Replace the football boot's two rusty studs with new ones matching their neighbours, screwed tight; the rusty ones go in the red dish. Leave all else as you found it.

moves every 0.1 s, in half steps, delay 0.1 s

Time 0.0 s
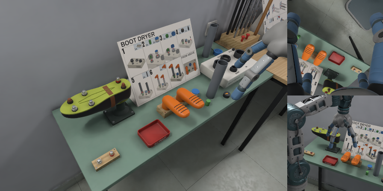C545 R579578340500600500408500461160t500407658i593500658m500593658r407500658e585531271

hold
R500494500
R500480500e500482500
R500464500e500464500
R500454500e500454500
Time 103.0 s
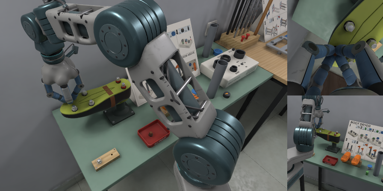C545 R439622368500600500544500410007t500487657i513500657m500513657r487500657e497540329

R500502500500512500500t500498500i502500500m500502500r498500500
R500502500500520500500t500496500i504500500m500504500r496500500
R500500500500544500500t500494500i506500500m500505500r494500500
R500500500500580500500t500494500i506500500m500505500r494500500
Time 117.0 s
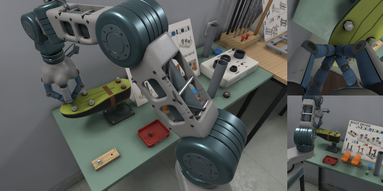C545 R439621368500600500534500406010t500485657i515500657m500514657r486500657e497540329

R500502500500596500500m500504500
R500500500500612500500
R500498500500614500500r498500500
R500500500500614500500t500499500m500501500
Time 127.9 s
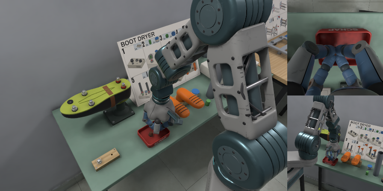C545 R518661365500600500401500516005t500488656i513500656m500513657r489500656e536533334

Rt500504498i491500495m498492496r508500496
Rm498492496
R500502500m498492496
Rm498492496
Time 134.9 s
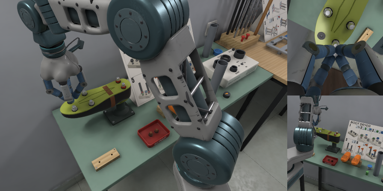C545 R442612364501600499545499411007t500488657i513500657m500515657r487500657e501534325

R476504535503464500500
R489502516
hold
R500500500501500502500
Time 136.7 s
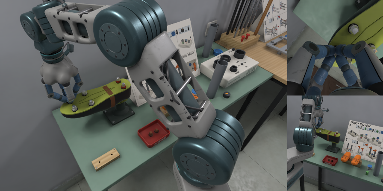C545 R439621369500600500559500419006t500488657i513500657m500514656r487500657e497539329

R502506499500546500500i491499495m500492496r509499495
R502506499500588500500t500506497i490499495m500492496r510499495
R502506499499610498500
R502506499497616500500
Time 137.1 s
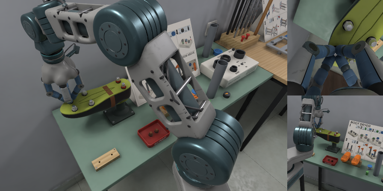C545 R439621369500600501520501402006t500489657i512500657m500513656r488500657e496538328

R500506500500616500500
R499506498500616500500
R499506498499616498500
R499506498497614500500
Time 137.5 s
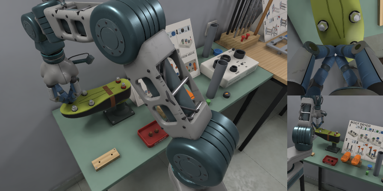C545 R439621369500600501441500420006t500489657i513500657m500513656r488500657e495537327

R499506498500614500500i490499495r510499495
R499504498500616500500
R497506500500616500500i490499495r510499495e496500501
R498506501500616500500t500506497i489499494m500491495r511499494
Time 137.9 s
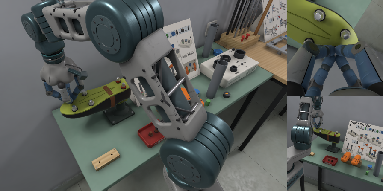C545 R439621368500600500400500490006t500489657i512500657m500513656r488500657e494536326

R498504501498614501500i489499494r511499494
R498506501498616501500i489499494r511499494
R498504501500616500500i489499495r511499495
R498504501500616500500i489498495r511498495
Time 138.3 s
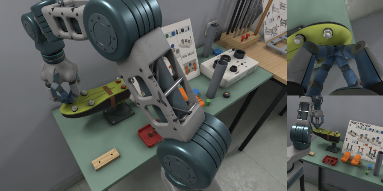C545 R439621368500600500433500574005t500489657i512500657m500513656r488500657e493534326

R498504501500616500500t500507497i489498494r511498494
R498504501500616500500i489498494m500492496r511498494
R498506501500616500500i489498494r511498494
R500506503500614500500i489498494r511498494
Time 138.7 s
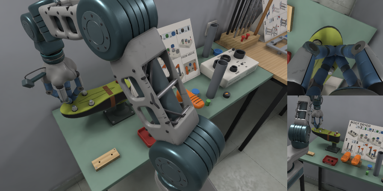C545 R439621368500600500500500600005t500489657i512500657m500513656r488500657e491533324

R500504503500614500500i489498494r512498494
R500504503500616500500i489498494r511498494
R501504502500616500500i489498494r511498494
R501504502500616500500i489498494r512498494
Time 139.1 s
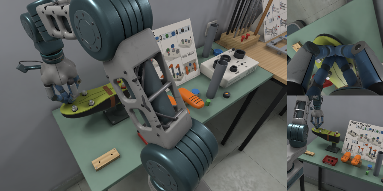C545 R439621368500600500574500568005t500489657i512500657m500513656r488500657e489533323

R501504502500616500500i489498494r512498494e496500495
R501504502500612500500i489498494r511498494
R501504502500586500500i489498494r511498494
R503502500502554499500i489498494r511498494
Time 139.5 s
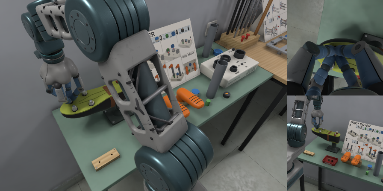C545 R439621368499600500599501488005t500489657i512500657m500513656r488500657e488532321

R503502500502526499500i489498494r512498494
Rt500507496i489498494r512498494
Ri489498494r512498494
Ri489498494r512498494
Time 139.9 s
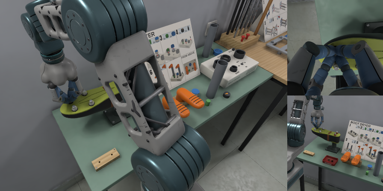C545 R439621368500600501597500477005t500489657i512500657m500513656r488500657e488532321

Ri489498494r512498494
Rt500503498i494499497m500496498r506499497
R503502500499496498500t500500501i499500500m500501500r500500499
R503502500499490498500t500498500i502500500m500502500r498500500
R502504499500482500500t500496500i504500500m500504500r496500500
R502504499500458500500t500496499i505500499m500505500r496500500
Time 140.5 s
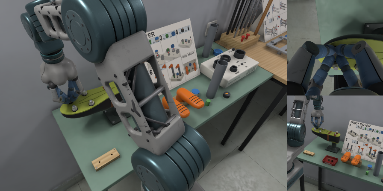C545 R439622368500600500599500484010t500486657i514500657m500515656r485500657e488532321

R500502500500420500500i504500500m500503500
R501500502500396500500t500498500m500499500r498500500
R500498500500388500500
R500498500500386500500t500498500m500499500r499500500
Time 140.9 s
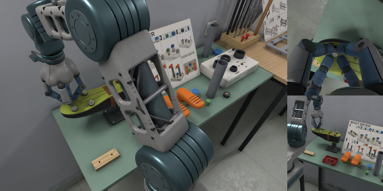C545 R439622368500600500581500558015t500483657i518500657m500517656r482500657e489533322

R500500500500386500500i501500500m500501501r498500500
R500500500500386500500m500502501
R500500500500386500500t500499500m500502501
R500500500499386498500t500499501m500502501
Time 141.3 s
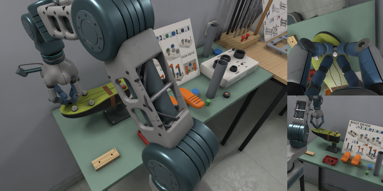C545 R439622368500600501511500599018t500481657i519500657m500518657r481500657e491533323

R500500500499386498500e510510513
R500500500500386500500
R501500502500386500500
R500500500500386500500
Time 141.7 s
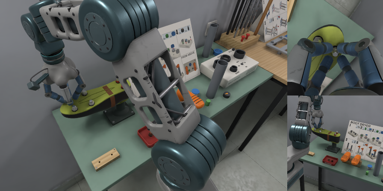C545 R439622369500600501434500575019t500481658i519500657m500519657r480500657e493535325

R500502500499386498500
R500500500500388500500
R500500500500386500500
R500500500500386500500
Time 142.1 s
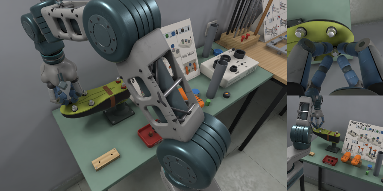C545 R439622368500600500401500512019t500481658i519500657m500519657r480500657e494536326

R500500500500386500500
R500500500500386500500
R500500500500386500500
R500500500500388500500
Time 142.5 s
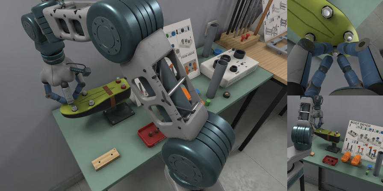C545 R439622368500600500432500427019t500481658i519500657m500519657r480500657e495537327

R500500500500388500500
R500500500500386500500
R500500500500386500500
R500498500500386500500e508510504
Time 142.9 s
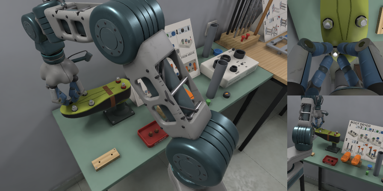C545 R439622368500600500498500400019t500481658i519500657m500519657r480500657e496538328

R500498500500386500500
R502500499500410500500
R500502500500456500500
R500500500
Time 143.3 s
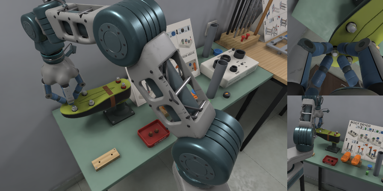C545 R439622368500600500556499417019t500481658i519500657m500519657r480500657e496539329

R501500502501500502500
hold
hold
R500498500500504500500t500505500i496500500m500495500r504500500
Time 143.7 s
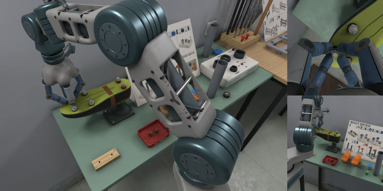C545 R439622368500600500556500417019t500481658i519500657m500519657r480500657e497539329

R500498500500508500500
R500498500500514500500t500506500m500495500r504500501
R500500500500528500500t500506500i496500500m500495500r504500500
R500502500500560500500t500500499i496500501m500499500r505500500
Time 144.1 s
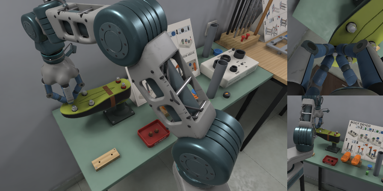C545 R439621368500600500546500411010t500486658i515500657m500515658r485500658e497539328

R500502500499594498500t500499499i496500500m500500499r506500499
R500502500499610498500t500503498i499500499m500496498r502500499
R500502500500614500500t500508498i494500496m500491496r507500496
R502502499500614500500t500508498i493500496m500490496r508500496
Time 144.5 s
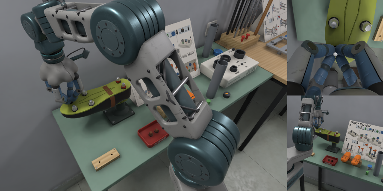C545 R439621368500600500474500403007t500487657i514500657m500514657r487500658e496537328

R500502500500614500500r508500496
R499502498500614500500e497500500
R500502500500614500500t500506497
R500502500500614500500
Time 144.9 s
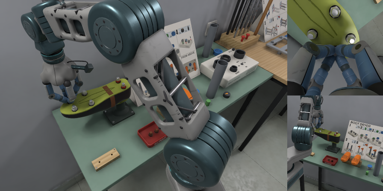C545 R439621368500600500411500455006t500488658i513500657m500514658r487500657e495537327

R500502500500616500500
R500502500500614500500
R500502500498614501500
R498502501498614501500
